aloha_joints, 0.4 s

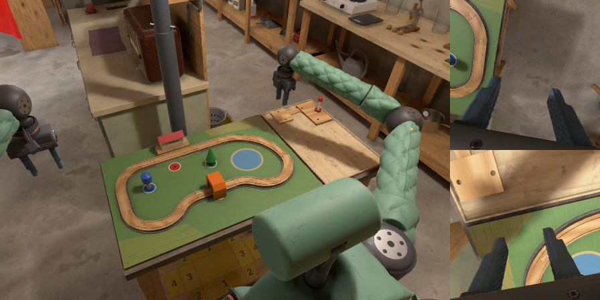R joints 97 55 -82 87 94 -103 -57, 841 -435 187, 0 1 -100, -100 0 0, 42. L joints 149 68 -123 106 116 -106 37, 620 479 364, 0 0 -100, -1 100 0, 54. Torso joints 443. Base. Camera -121 265 965, 67 -29 -68, -41 -91 -2
[2.603, 1.184, -2.146, 1.857, 2.022, -1.849, 0.640, 0.50, 1.693, 0.967, -1.430, 1.524, 1.633, -1.802, -0.999, 0.38, 0.443, 0.000, 0.000, 0.000]

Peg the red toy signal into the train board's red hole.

[2.602, 1.183, -2.146, 1.857, 2.022, -1.849, 0.640, 0.50, 1.698, 1.021, -1.440, 1.350, 1.585, -1.807, -1.232, 0.38, 0.443, 0.000, 0.000, 0.000]
